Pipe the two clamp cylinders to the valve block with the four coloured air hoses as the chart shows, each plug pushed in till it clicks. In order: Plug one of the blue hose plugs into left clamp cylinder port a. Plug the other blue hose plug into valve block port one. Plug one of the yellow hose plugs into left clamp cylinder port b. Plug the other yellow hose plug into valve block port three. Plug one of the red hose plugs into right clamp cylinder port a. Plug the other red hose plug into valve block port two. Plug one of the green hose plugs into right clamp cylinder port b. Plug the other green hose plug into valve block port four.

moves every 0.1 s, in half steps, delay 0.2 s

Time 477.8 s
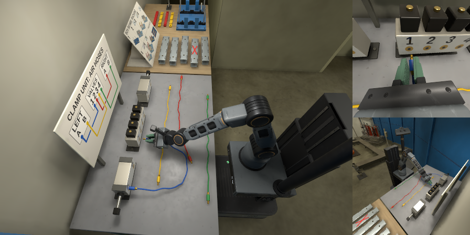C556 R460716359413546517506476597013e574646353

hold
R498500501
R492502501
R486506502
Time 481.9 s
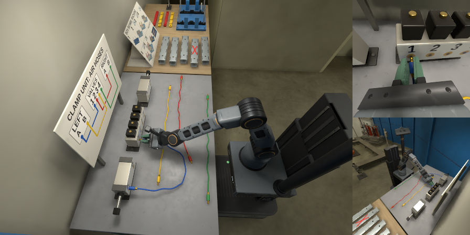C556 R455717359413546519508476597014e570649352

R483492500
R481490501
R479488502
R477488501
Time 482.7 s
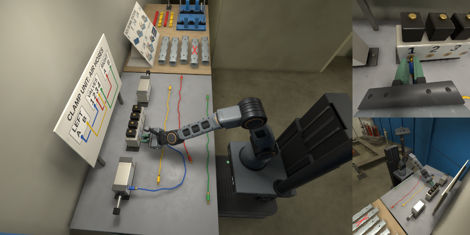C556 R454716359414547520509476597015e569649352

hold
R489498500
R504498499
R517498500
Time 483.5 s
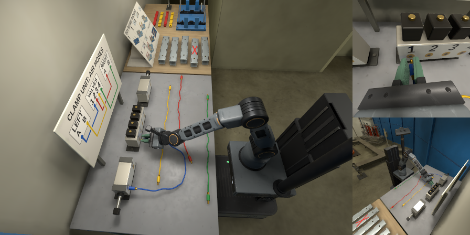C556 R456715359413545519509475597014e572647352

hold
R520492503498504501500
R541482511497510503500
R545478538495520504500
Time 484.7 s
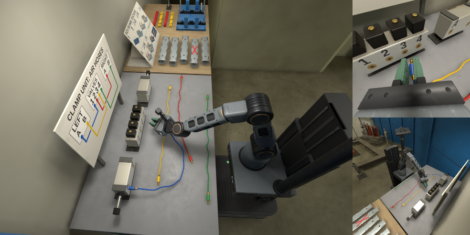C556 R464711386425541552552487585014e574647356

R495498578493538509500
R495498578493538509500
R495502578493538509500
R495510579492538507500
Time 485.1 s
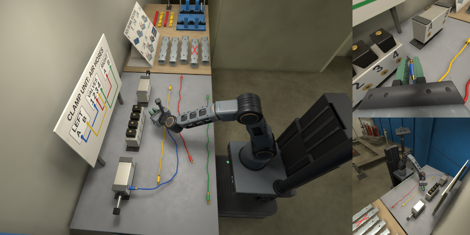C556 R463711401438539568572494569014e568650359

R495522578491538506500
R496546566492536501500
R498570548490532497500
R500572528491522495500
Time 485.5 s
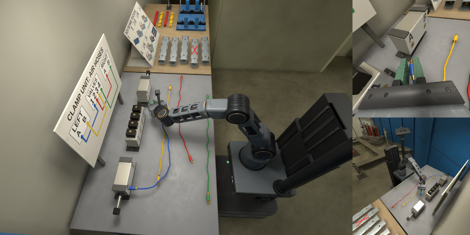C556 R462713418456541580588502547014e559656363

R500560511495512493500
R501534502498504494500
hold
hold
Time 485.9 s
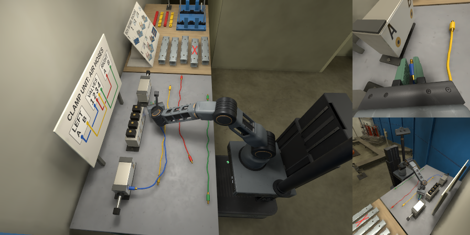C556 R462727425472547584595501531014e550665367

R499502498500500500520
hold
hold
hold
hold
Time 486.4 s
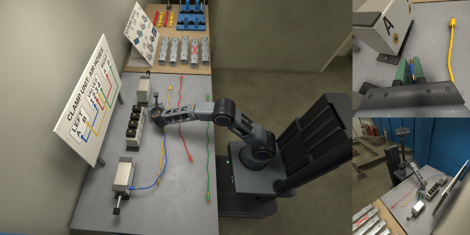C556 R462728425473547584595500530014e550666367

hold
hold
hold
R506486487500494500500
R512474476500490500500
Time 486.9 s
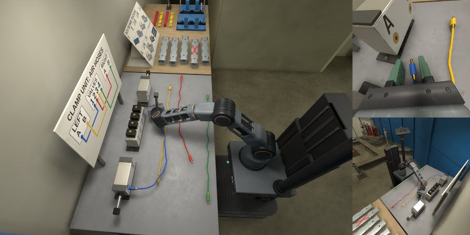C556 R462728425473547584595500531034e550666367

R511476478500492500500
hold
hold
hold
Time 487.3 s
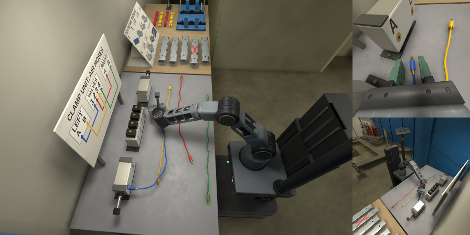C556 R463724421469547583594500535034e553662365

hold
R499504503
R499508503500500500490
R497512503
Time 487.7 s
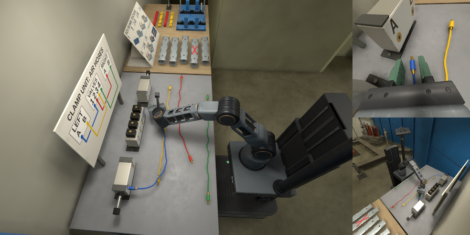C556 R463725421469547582594500535034e553662365

R498512505
R498512505
R499510503
R499510503
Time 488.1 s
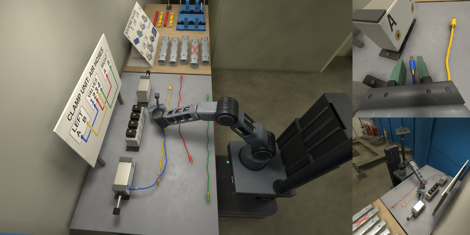C556 R463727422469547582594500535024e552663366

R499512503
R500512504
R499512503
R500500500
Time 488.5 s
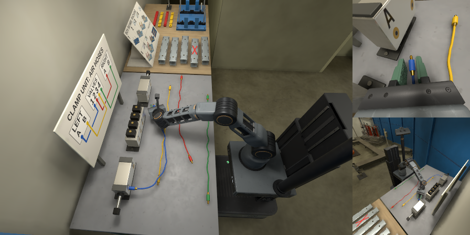C556 R463729423469547583594500535024e551664366

hold
hold
hold
hold
hold
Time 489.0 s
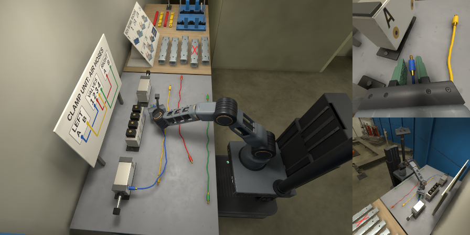C556 R463729423469547582594500535024e551664366

R500500500500500500476
hold
hold
hold
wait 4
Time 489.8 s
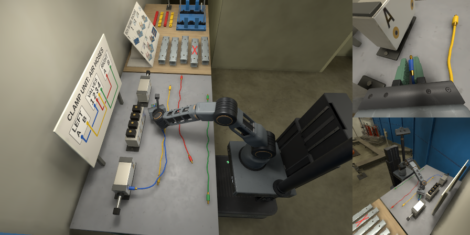C556 R463729423469547582593500535013e551664366

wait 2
R498480494501496502500
R498458486504488505500
R499440470509478505500
R499438455510470504500
R500450442509466501500
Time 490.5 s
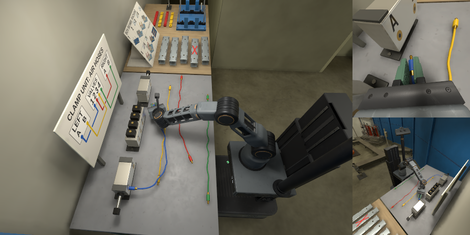C556 R462725421465546582592501539013e553662365

R501466433509464496500
R502484430509464494500
R502494430506464493500
R504498429506464493500
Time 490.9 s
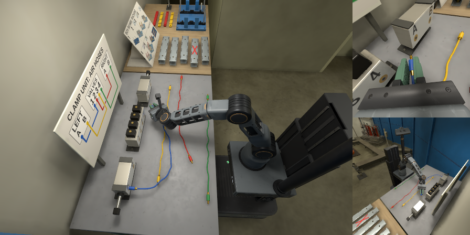C556 R462714408444539573578497562013e565652360

R504500429507464491500
R504502429505464491500
R504504429505464491500
R505502427505462491500
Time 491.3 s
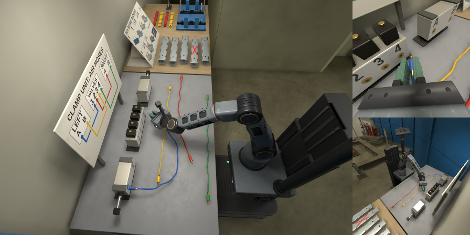C556 R463714395430540560562490578013e570649358

R505502427505462491500
R504502425507464491500
R503504421507464491500
R498504419507464491500
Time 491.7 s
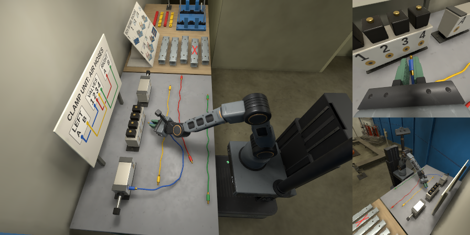C556 R465714378418543539535483592013e577645355

R491504424506466493500
R475506443505474496500
R466506469503484497500
R473504487
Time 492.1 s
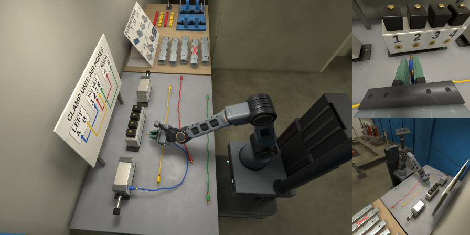C556 R464715363414545523513477596013e578645353

hold
hold
hold
R490498502
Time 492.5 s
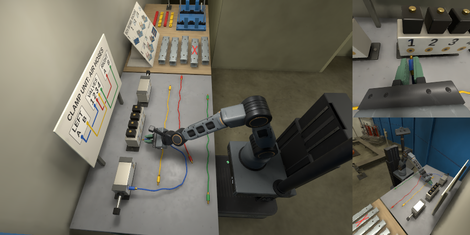C556 R459716359413546517506476597013e574646353

R482498503
R479500502
R483498500
R483498500
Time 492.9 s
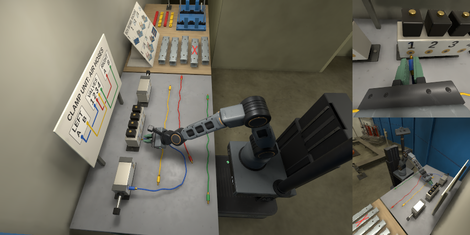C556 R457716359413546517506476597013e573647353

R481498501
R479498502
R477498503
R477498503
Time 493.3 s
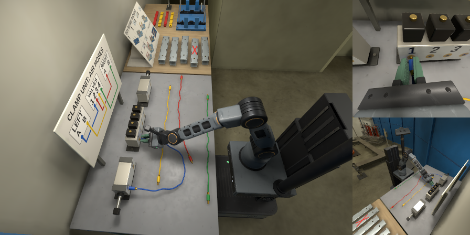C556 R454716359413547517506476597013e570648353

R475498503
hold
hold
hold
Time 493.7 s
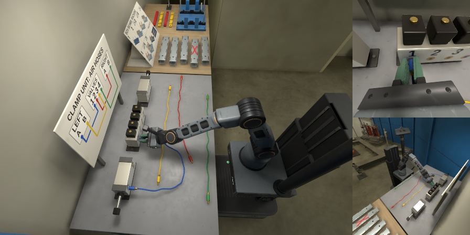C556 R452716359414548517506476597013e569649353

hold
R492496501
R496498501
R500498500
R503498501
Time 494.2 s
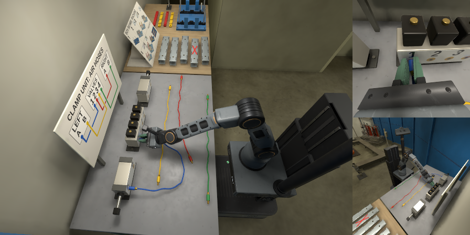C556 R452716359414548517506476597013e569649353

R504500500
hold
hold
R500500500
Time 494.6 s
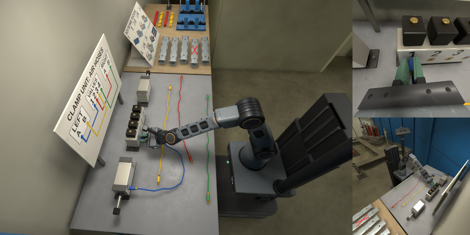C556 R452716359413546517506476597013e569649353

hold
hold
hold
R502500499500500500511
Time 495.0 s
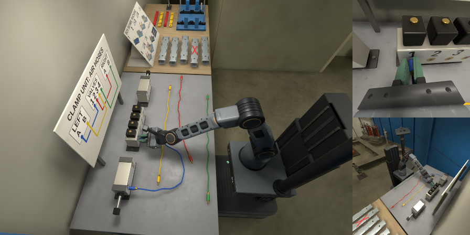C556 R452716359413546517506475597013e569649353

hold
hold
hold
hold
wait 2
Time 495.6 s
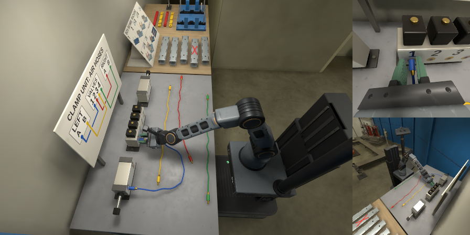C556 R452716359413546517506475597024e569649353

hold
R513484499500496500510
R526470494499490498500
R535462484500482494500
R534468473501474487500
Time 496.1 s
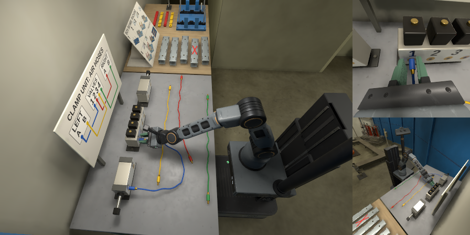C556 R455713359413547514503476597024e573647353

R531476464500466485500
R526484457501464487500
R523494454499464487500
R521498455499464487500
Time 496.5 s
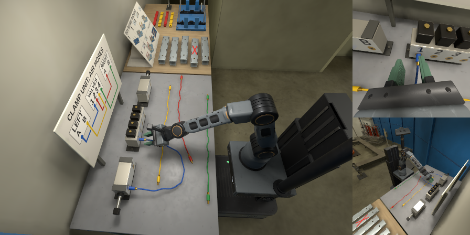C556 R461707352416555496479476595034e580644354

R519500456497464488500
R516504455498462490500
R515504457499462492500
R515506457497462493500
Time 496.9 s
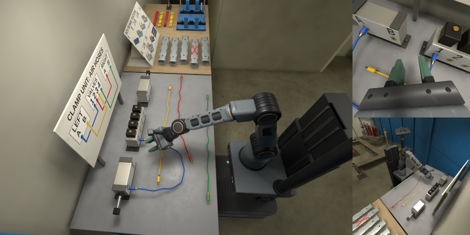C556 R466708342425561474453479586034e581643354

R516504459497462493500
R514506460495462493500
R514506460493462494500
R514506460494464496500
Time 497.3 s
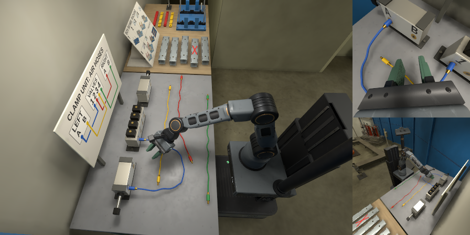C556 R469708334437564456433483572034e580644354

R515510462492464497500
R515512462492462497500
R514518464490462496500
R514520464490464496500
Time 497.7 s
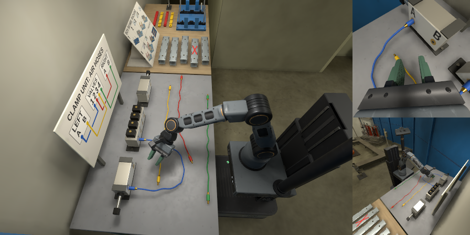C556 R472711325455563436414489550034e573647355

R513524467488464496500
R512528471486464497500
R510534477483466496500
R507538480483468496500
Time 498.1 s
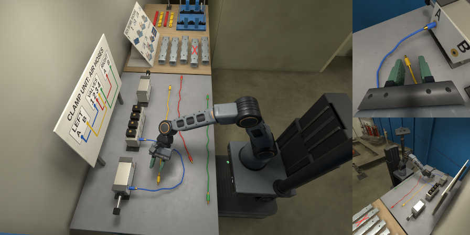C556 R475715319473559424404494529034e567650355

R505538485485474495500
R504536490488480496500
R502522495
hold
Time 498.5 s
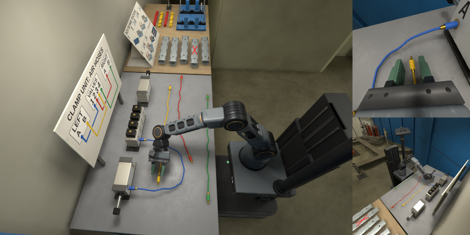C556 R476723315492550414400499508034e557657356

R500498500500500500500
hold
R500500500
R501504497
R500508496500500500490
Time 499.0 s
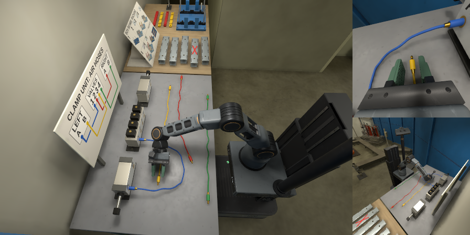C556 R476724314495549413400500506034e554660356

R500512496
R499512496
R499512496
R500512496
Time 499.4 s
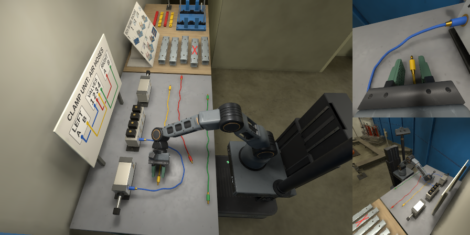C556 R477726314495549413400500506034e554660356

R501512497
R501510497
R499510496
R499510496
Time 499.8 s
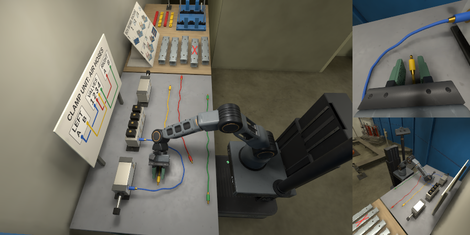C556 R477729313495549413400500506024e553661355

R500500500
hold
hold
hold
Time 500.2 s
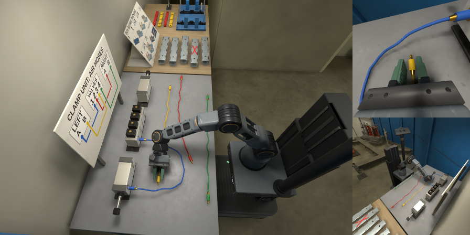C556 R477729313495549413400500506024e552661355

hold
hold
R500500500500500500476
hold
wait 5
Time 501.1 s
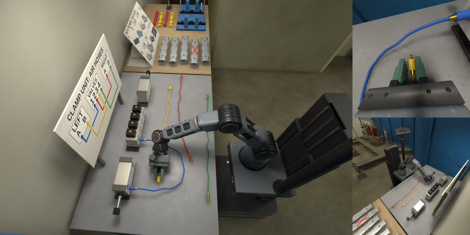C556 R477729313495549413400500506015e552661355

hold
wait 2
R496490501503508501500
R494480502506516500500
R494476502510526498500
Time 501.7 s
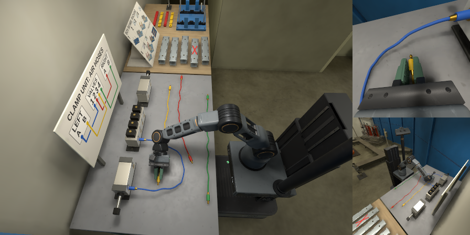C556 R477729313495549413400500506013e552661355

R494480502514534497500
R493480503514538497500
R493480505511538496500
R493482505509538496500
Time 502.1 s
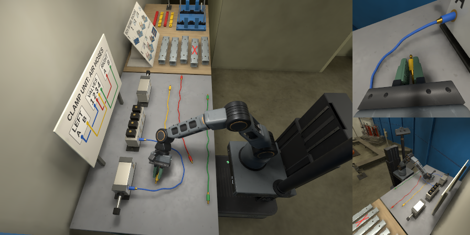C556 R475724313476557421404500530013e561654354

R493480505510540498500
R491480506508540499500
R491482506506540500500
R490482508504540500500
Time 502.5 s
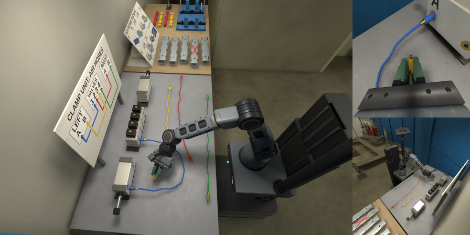C556 R474720314458561433415499552013e568650352

R490482508503540503500
R487484512501540504500
R486486512500540504500
R484490513500540504500
